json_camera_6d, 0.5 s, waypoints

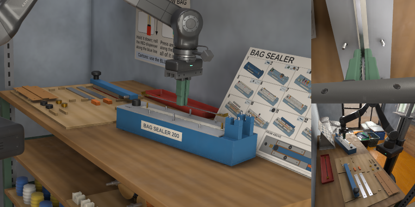R 75 -7 1463, -5 97 24, -70 14 -70, 5. Base. Camera 461, 4 -97 -24
{"arm": {"position": [0.075, -0.007, 1.463], "rotation": [0.714, 0.205, -0.669, -0.698, 0.142, -0.702], "gripper": 0.005}, "base": [0.000, 0.000, 0.000]}

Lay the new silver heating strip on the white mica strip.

{"arm": {"position": [0.079, 0.007, 1.461], "rotation": [0.716, 0.199, -0.669, -0.696, 0.144, -0.703], "gripper": 0.000}, "base": [0.000, 0.000, 0.000]}
